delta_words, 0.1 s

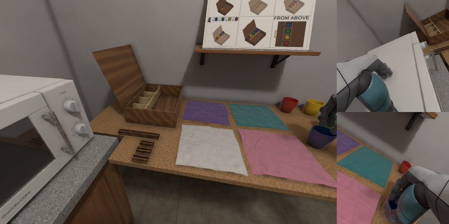R 584 291 385, 0 100 1, 26 -1 97, 24, tips 21 35 153, 30 80 155, 5 80 154. L -486 111 152, 0 100 0, 20 0 -98, 119, tips 21 14 152, 30 -130 154, 6 -130 154. Base. Head -12 31. Camera 1325, 0 52 85, 100 0 0

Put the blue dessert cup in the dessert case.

R right 16 down 10 near 4 tipaway 0 close 1t500500500i500500500m500500500 L right 0 B500500500 E500500
